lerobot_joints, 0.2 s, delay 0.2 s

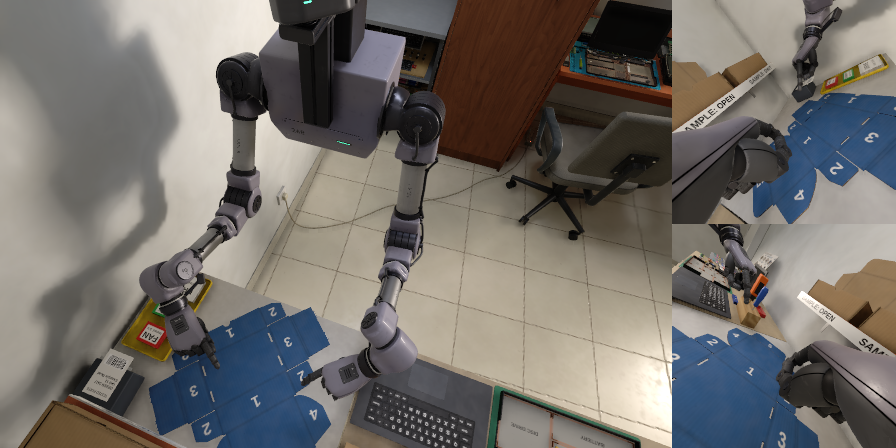R joints 21 -1 91 36 -76 -46, 592 -140 954, 17 19 -97, 63 73 26, 0, tips 32 78 94, 26 107 124, 5 40 64, -11 37 59, -27 36 55. L joints 17 7 97 45 -80 -46, 560 188 956, 15 -19 -97, -60 76 -24, 0, tips 33 -78 94, 26 -110 122, 5 -40 64, -11 -37 59, -27 -36 55. Torso joints 548. Base. Camera 712 243 1921, -52 -17 -84, -33 95 1
{"right_j1.pos": 21.2, "right_j2.pos": -1.4, "right_j3.pos": 91.4, "right_j4.pos": 36.3, "right_j5.pos": -76.0, "right_j6.pos": -45.9, "right_grip.pos": 0, "right_thumb_x.pos": 32.4, "right_thumb_y.pos": 77.6, "right_thumb_z.pos": 94.0, "right_index_x.pos": 26.1, "right_index_y.pos": 106.9, "right_index_z.pos": 123.8, "right_middle_x.pos": 5.0, "right_middle_y.pos": 40.2, "right_middle_z.pos": 63.8, "right_ring_x.pos": -11.2, "right_ring_y.pos": 37.4, "right_ring_z.pos": 58.6, "right_little_x.pos": -26.7, "right_little_y.pos": 35.7, "right_little_z.pos": 54.7, "left_j1.pos": 17.2, "left_j2.pos": 7.1, "left_j3.pos": 97.5, "left_j4.pos": 45.3, "left_j5.pos": -79.5, "left_j6.pos": -45.8, "left_grip.pos": 0, "left_thumb_x.pos": 32.7, "left_thumb_y.pos": -78.2, "left_thumb_z.pos": 94.4, "left_index_x.pos": 26.4, "left_index_y.pos": -110.1, "left_index_z.pos": 121.7, "left_middle_x.pos": 5.0, "left_middle_y.pos": -40.3, "left_middle_z.pos": 63.7, "left_ring_x.pos": -11.2, "left_ring_y.pos": -37.3, "left_ring_z.pos": 58.6, "left_little_x.pos": -26.7, "left_little_y.pos": -35.7, "left_little_z.pos": 54.7, "t1.pos": 548.0, "forward.pos": 0.0, "left.pos": 0.0, "turn_left.pos": 0.0}

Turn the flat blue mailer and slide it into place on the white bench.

{"right_j1.pos": 21.3, "right_j2.pos": -1.4, "right_j3.pos": 92.1, "right_j4.pos": 36.1, "right_j5.pos": -76.7, "right_j6.pos": -45.4, "right_grip.pos": 0, "right_thumb_x.pos": 32.3, "right_thumb_y.pos": 77.6, "right_thumb_z.pos": 93.9, "right_index_x.pos": 26.5, "right_index_y.pos": 110.5, "right_index_z.pos": 122.1, "right_middle_x.pos": 5.0, "right_middle_y.pos": 39.7, "right_middle_z.pos": 64.3, "right_ring_x.pos": -11.5, "right_ring_y.pos": 37.4, "right_ring_z.pos": 59.4, "right_little_x.pos": -26.8, "right_little_y.pos": 35.9, "right_little_z.pos": 55.3, "left_j1.pos": 17.3, "left_j2.pos": 7.2, "left_j3.pos": 98.1, "left_j4.pos": 45.3, "left_j5.pos": -80.0, "left_j6.pos": -45.3, "left_grip.pos": 0, "left_thumb_x.pos": 32.8, "left_thumb_y.pos": -78.2, "left_thumb_z.pos": 94.5, "left_index_x.pos": 26.1, "left_index_y.pos": -110.3, "left_index_z.pos": 121.7, "left_middle_x.pos": 5.0, "left_middle_y.pos": -40.6, "left_middle_z.pos": 63.8, "left_ring_x.pos": -11.0, "left_ring_y.pos": -37.6, "left_ring_z.pos": 58.2, "left_little_x.pos": -26.8, "left_little_y.pos": -35.9, "left_little_z.pos": 55.3, "t1.pos": 505.6, "forward.pos": 0.0, "left.pos": 0.0, "turn_left.pos": 0.0}
